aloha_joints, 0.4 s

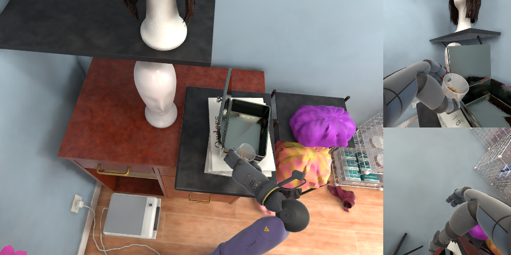R joints 16 -5 -7 144 0 -67 92, 494 -165 1123, 71 70 1, 70 -70 -11, 83, tips 17 -11 104, 26 92 107, 7 92 107. L joints 26 3 -40 117 -55 -105 98, 513 167 958, 71 7 -70, -21 -93 -30, 43, tips 17 -8 106, 26 -67 106, 7 -67 106. Torso joints 320. Camera 273 307 1601, 45 1 -89, 9 -100 3
[0.456, 0.045, -0.704, 2.037, -0.955, -1.824, 1.713, 0.53, 0.017, -0.008, 0.106, 0.026, -0.067, 0.106, 0.007, -0.067, 0.106, 0.283, -0.084, -0.127, 2.521, -0.003, -1.176, 1.602, 1.00, 0.017, -0.011, 0.104, 0.026, 0.092, 0.107, 0.007, 0.092, 0.107, 0.320]

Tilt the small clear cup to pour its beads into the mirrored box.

[0.456, 0.046, -0.702, 2.034, -0.954, -1.822, 1.714, 0.34, 0.019, -0.023, 0.105, 0.026, -0.057, 0.104, 0.007, -0.062, 0.105, 0.283, -0.083, -0.127, 2.521, -0.003, -1.176, 1.602, 1.00, 0.017, -0.011, 0.104, 0.026, 0.092, 0.107, 0.007, 0.092, 0.107, 0.320]
